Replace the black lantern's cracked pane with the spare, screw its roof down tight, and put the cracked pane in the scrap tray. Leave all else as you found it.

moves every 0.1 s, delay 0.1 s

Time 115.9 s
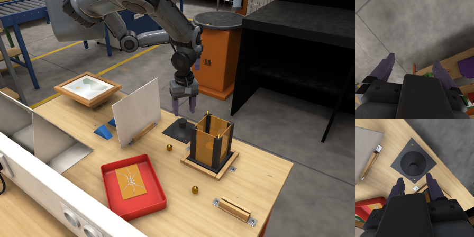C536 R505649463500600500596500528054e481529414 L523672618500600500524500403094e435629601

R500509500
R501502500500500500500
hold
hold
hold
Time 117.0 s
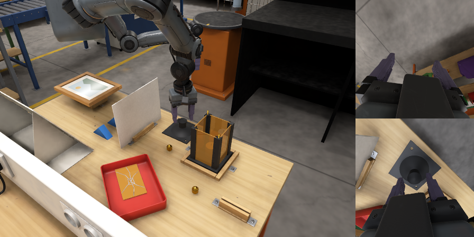C536 R504656463500600500597500526054e485533416 L523672618500600500524500403094e435629601

R500506500
R500505500
R500505500
R500505500
R500505500
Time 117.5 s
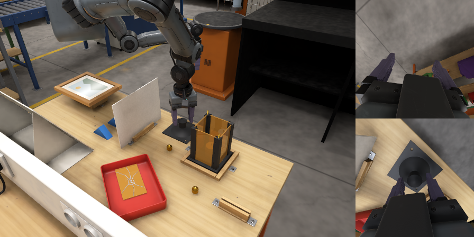C536 R504660463500600500597500526054e486534417 L523672618500600500524500403094e435629601

hold
R500501500
R500500500500500500460
R500500500500500500460
R500500500500500500460
hold
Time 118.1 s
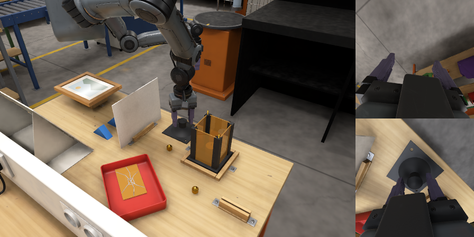C536 R504661463500600500597500526054e487535417 L523672618500600500524500403094e435629601

R500500500500500500460
R500500500500500500490
R500500500500500500490
R500500500500500500490
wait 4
R500486500
R500471500
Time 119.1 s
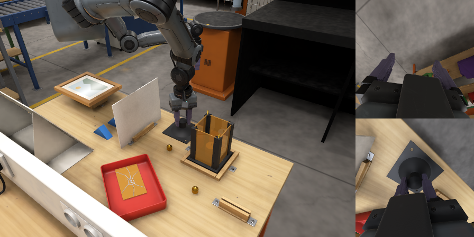C536 R504660463500600500597500526035e487535418 L523672618500600500524500403094e435629601

R500456500
R501444500
R502439497
R504439493
R509442484
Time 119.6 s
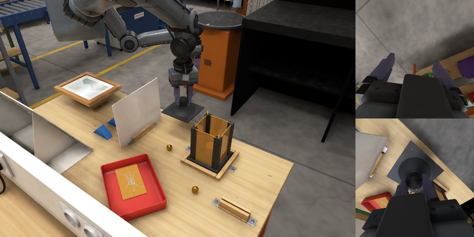C536 R505632463500600500597500526035e474524410 L523672618500600500524500403094e435629601

R516448474
R523460463e476485495
R528472454e482485499
R531483449
R531493449
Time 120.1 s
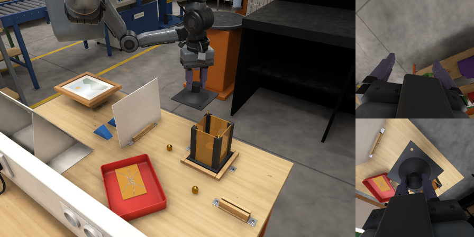C536 R518610441500600501597500526035e458517404 L523672618500600500524500403094e435629601

R528505453
R523515461
R514520477
R506519491
R501512498
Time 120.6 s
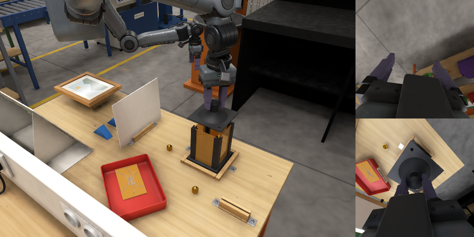C536 R528616424500600500597500526035e461519405 L523672618500600500524500403094e435629601

R500504500
hold
hold
R501500501
R501502501
R501503500
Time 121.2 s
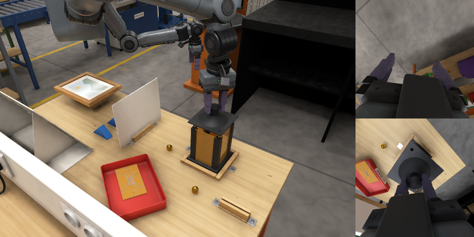C536 R528618424500600500597500526035e462521405 L523672618500600500524500403094e435629601

R500504500
R500505500
R500505500
R500505500
R500505500
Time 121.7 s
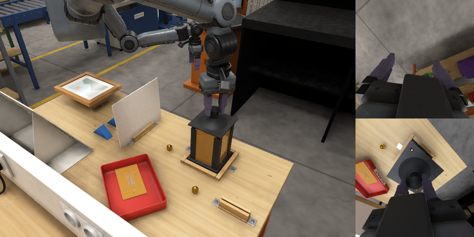C536 R528621424500600500597500526035e463522404 L523672618500600500524500403094e435629601

R500505500
R501504500
R501502500
hold
R500500500
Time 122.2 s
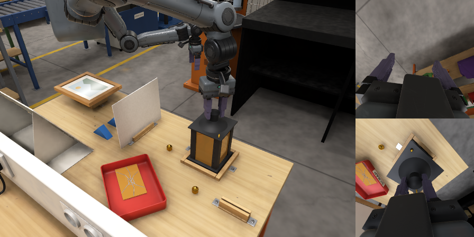C536 R528624424500600500597500526035e464523404 L523672618500600500524500403094e435629601

hold
R500501500500500500517
hold
hold
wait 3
R500498500
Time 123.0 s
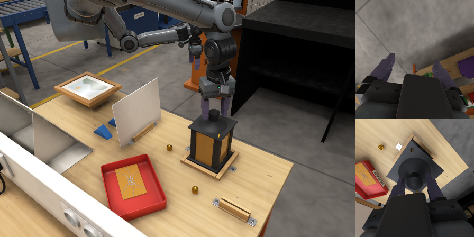C536 R528624424500600500597500526052e464523404 L523672618500600500524500403094e435629601

R500489500
R499479498500498500480
R495475488500486500500
R490477476500473501500
R485492464500468501500
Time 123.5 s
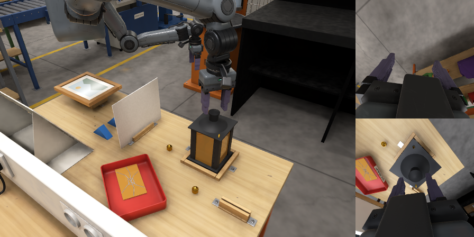C536 R528616422500600500594500535052e460520404 L523672618500600500524500403094e435629601

R482510455499468500500
R481525455500468500500e486500495
R482531458500468500500
R485537463500467500500
R488543469500466499500
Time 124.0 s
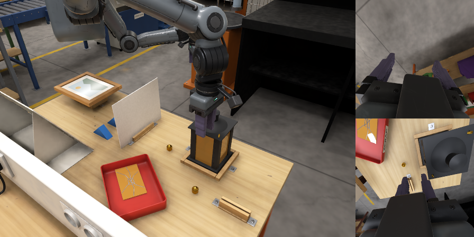C536 R518623399499600500556500583032e452518402 L523672618500600500524500403094e435629601

R490549477499467499500
R494552484499468499500
R497552492500470500500
R499548497500474500500
R500537499499484499500
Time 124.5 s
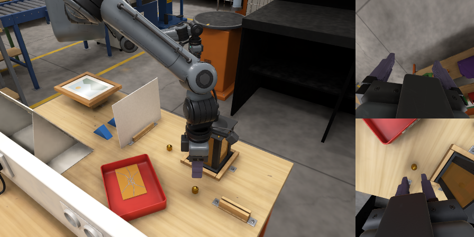C536 R514649388499600500497500600032e457530399 L523672618500600500524500403094e435629601

R500525500499493499500
R501512500
R500504500500500500500
hold
R500500500
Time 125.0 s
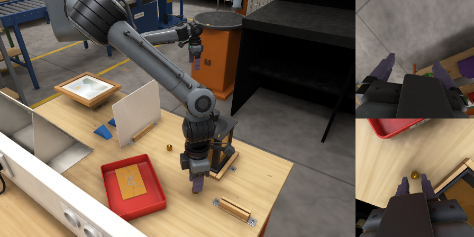C536 R513661387500600500482500598032e459540397 L523672618500600500524500403094e435629601

hold
R500502500
R500504500
R500505501
R500505500
R500506500
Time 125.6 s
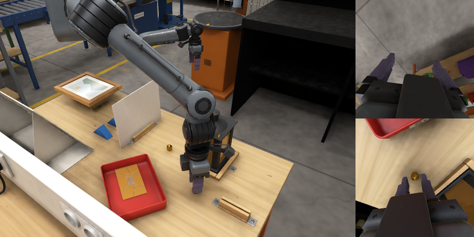C536 R514663388500600500482500598032e459541397 L523672618500600500524500403094e435629601

R500506500
R500505500
R501505500
R501506500
R499506500
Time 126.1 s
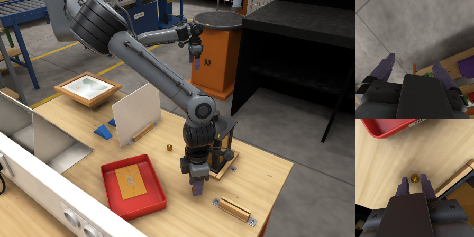C536 R514666388500600500482500598032e459545396 L523672618500600500524500403094e435629601

R499505500
R500504500
hold
hold
R501499500500500500481
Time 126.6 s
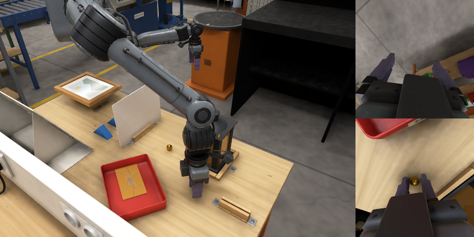C536 R513668388500600500482500598032e458548396 L523672618500600500524500403094e435629601

hold
R500500500
hold
hold
hold
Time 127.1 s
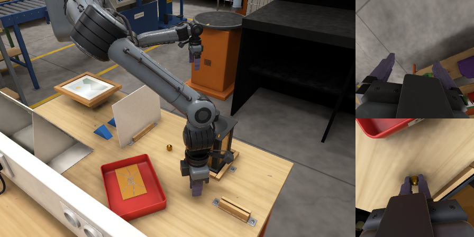C536 R514668388500600500482500598019e458548396 L523672618500600500524500403094e435629601

hold
R500500500500500500493
R500500500500500500504
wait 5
R500488500500496500500
R500474500500492500500
R501458500500485500500
R500449502501477500500
R501444508501472500500
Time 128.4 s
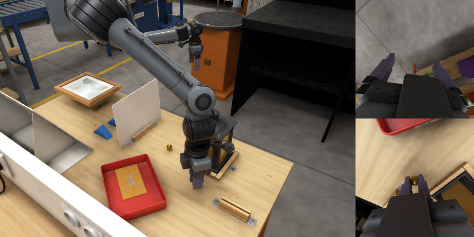C536 R514658388500600499469501595019e460535398 L523672618500600500524500403094e435629601

R502445515500470501500
R505448523500469501500
R508452531500469501500
R510458539500470500500
R511463545501470500500
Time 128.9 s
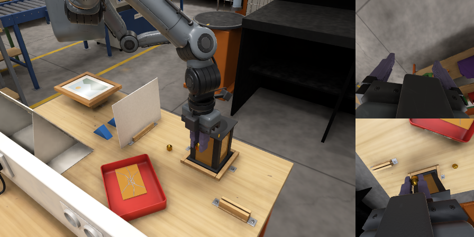C536 R516628398500600499422501563019e458508410 L523672618500600500524500403094e435629601

R511469549501471501500e501480517
R512474551500472501500e501491508
R512478552500472500500e503498503
R512483551501470500500e508500504
R510503543500466501500e519503509
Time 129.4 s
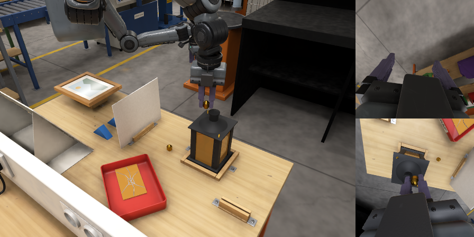C536 R522611425501600500401501512019e458499417 L523672618500600500524500403094e435629601

R508522534500465500500e526506512
R505527520501474500500
R502522507501484500500
R500512500
R500504499500499499500
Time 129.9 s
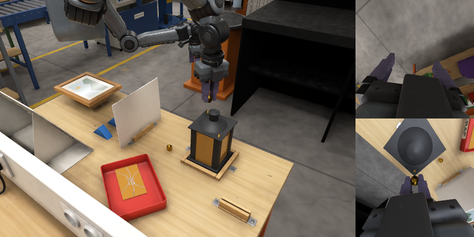C536 R525619440499600500408500460019e469502422 L523672618500600500524500403094e435629601

hold
R500500500500500500500
hold
R500502500
R500504501
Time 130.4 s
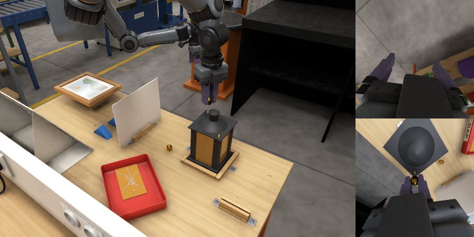C536 R525621440500600500409500459019e469502421 L523672618500600500524500403094e435629601

R500505502
R500505501
R500506500
R500506500
R500505500
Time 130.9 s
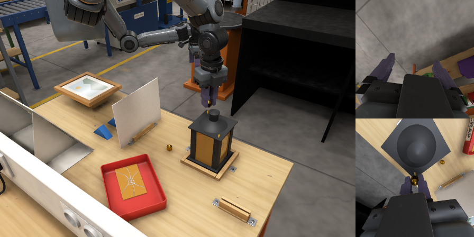C536 R525624440500600500409500459019e471504421 L523672618500600500524500403094e435629601

R500505500
R500506500
R500506500
R500505500
R500505499
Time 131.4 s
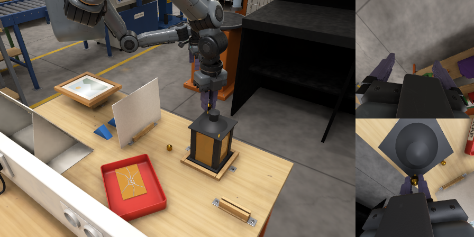C536 R525627441500600500409500459019e472505421 L523672618500600500524500403094e435629601

R500505499
R500500500
hold
hold
hold
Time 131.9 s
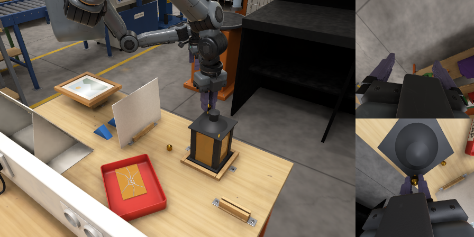C536 R525627441500600500409500459019e473506421 L523672618500600500524500403094e435629601

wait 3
R500502500
R500503500
R500503500
R500502500
R500502500
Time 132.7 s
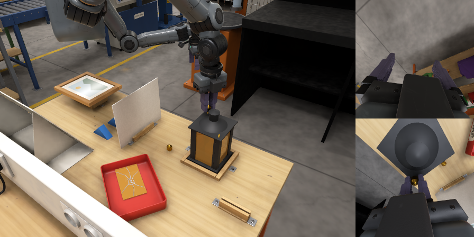C536 R525628440500600500409500459019e473506421 L523672618500600500524500403094e435629601

R500502500
R501502500
R501503500
R501503500
hold
hold
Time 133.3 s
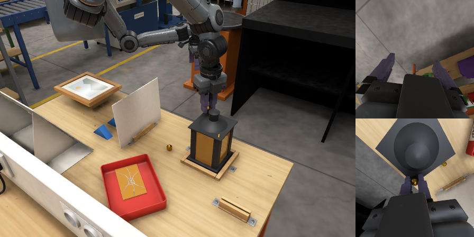C536 R525629440500600500409500459019e474507421 L523672618500600500524500403094e435629601

R500503500
R499502501
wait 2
R499503501
hold
R500503501
hold
R500503500
R499503500
hold
R498503500
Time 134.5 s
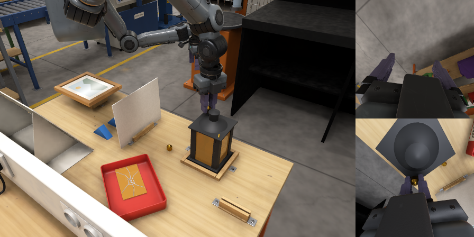C536 R525629440500600500409500459019e473507421 L523672618500600500524500403094e435629601

R498503501
hold
R499503502
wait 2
R500504503
R500503502
R501503502
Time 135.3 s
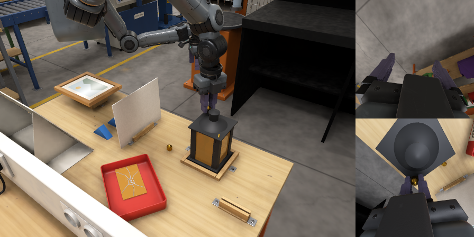C536 R525629440500600500409500459019e474507421 L523672617500600500524500403094e435629601

R501503501
R502503501
R502503500
R501503499
R501502499
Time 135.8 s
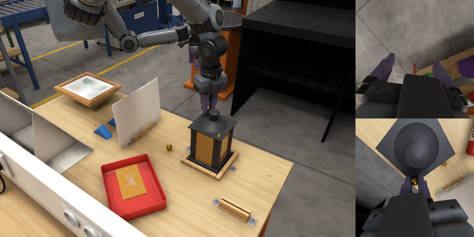C536 R525629440500600500409500459019e474507421 L523672618500600500524500403094e435629601

R501502498
R500502497
R499502497
R499503497
R498503497
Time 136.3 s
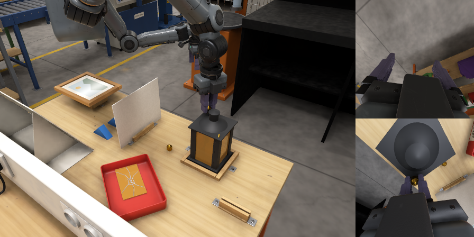C536 R525629440500600501409500459019e473507421 L523672618500600500524500403094e435629601

R497503497
R496503497
R495503498
hold
R496503499
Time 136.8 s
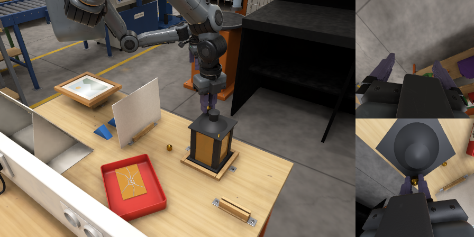C536 R525629440501600501409501459019e473507420 L523672618500600500524500403094e435629601

R497504501
hold
R498504502
R499504503
hold
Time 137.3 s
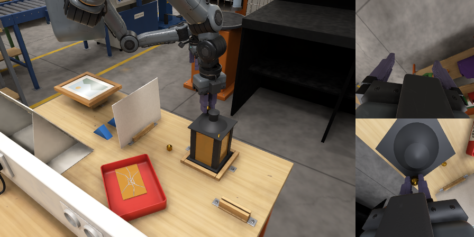C536 R525629440501600500409501459019e473507421 L523672617500600500524500403094e435629601

R500503504
R502503505
hold
R503504503
R503503502
